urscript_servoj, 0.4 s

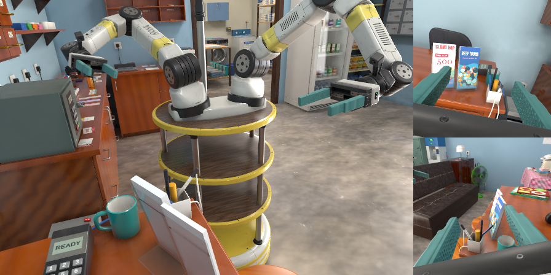R joints -15 -57 -84 126 25 59 57, 252 -451 1143, 92 36 -16, 39 -89 25, 69. L joints 23 43 9 96 65 81 41, 628 56 1067, 6 -99 -13, -100 -5 -3, 92. Camera 1155 -403 1270, -88 27 -40, 32 95 -5
servoj([-0.2565, -0.9927, -1.4606, 2.2029, 0.4347, 1.0314, 0.9963]) # right
rq_move(96) # right
servoj([0.4000, 0.7424, 0.1638, 1.6695, 1.1373, 1.4207, 0.7125]) # left
rq_move(42) # left

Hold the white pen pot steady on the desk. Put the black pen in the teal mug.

servoj([-0.4481, -0.8431, -1.4697, 2.3600, 0.5455, 0.5964, 1.0460]) # right
rq_move(194) # right
servoj([0.2512, 0.7540, 0.1842, 1.8502, 1.2117, 1.1160, 0.5898]) # left
